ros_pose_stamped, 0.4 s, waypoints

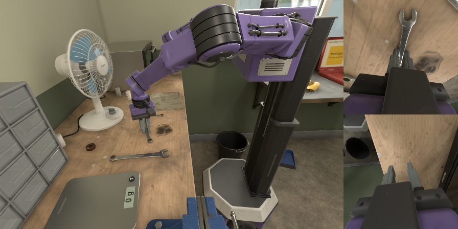R 486 -269 251, 0 0 -100, 98 18 0, 31. L 539 262 171, 0 0 -100, -89 -45 0, 13. Base. Camera 340 810 592, 13 -84 -53, -99 -11 -5
right_pose: {position: {x: 0.4862, y: -0.2694, z: 0.2513}, orientation: {x: 0.641, y: 0.767, z: 0.002, w: 0.000}}
right_gripper: {position: 0.0310}
left_pose: {position: {x: 0.5389, y: 0.2620, z: 0.1710}, orientation: {x: -0.852, y: 0.524, z: -0.001, w: 0.001}}
left_gripper: {position: 0.0127}
base: {forward: 0.0000, left: 0.0000, turn_left: 0.000}

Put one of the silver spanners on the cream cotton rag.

right_pose: {position: {x: 0.4863, y: -0.2694, z: 0.2512}, orientation: {x: 0.641, y: 0.767, z: 0.001, w: 0.000}}
left_pose: {position: {x: 0.5380, y: 0.2519, z: 0.1989}, orientation: {x: -0.849, y: 0.528, z: -0.001, w: 0.001}}
left_gripper: {position: 0.0000}
